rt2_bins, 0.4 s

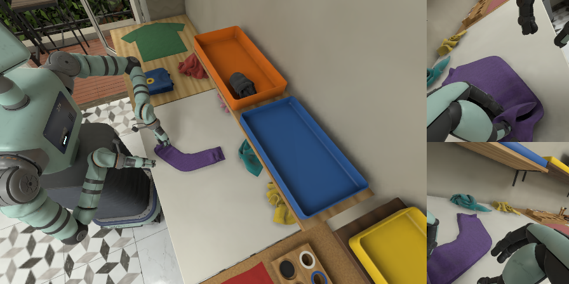R 339 -46 851, 45 37 -81, 84 -49 24, 32, tips 13 17 105, 18 62 105, 3 62 105. L 387 65 803, -13 -4 -99, -81 58 8, 0, tips 15 -34 103, 18 -47 105, 4 -47 105. Base. Camera 586 -464 1696, 6 50 -86, 100 -10 1

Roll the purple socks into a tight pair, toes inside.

0 128 128 128 128 128 128 151 128 128 128 128 128 128 128 128 128 128 127 130 132 135 127 255 128 127 128 127 129 128 128 128 128 128 128 128
